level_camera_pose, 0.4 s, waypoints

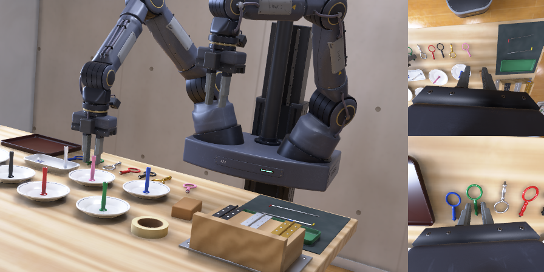R -253 409 1455, 0 100 0, 94 0 -35, 22. L 51 193 1309, 0 100 0, 80 0 -59, 26. Camera 1223, 3 21 98, 99 -12 0
R437602614500600500594500465022 L513548577500600500580500441026

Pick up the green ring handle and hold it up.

R437603614500600499594500465000
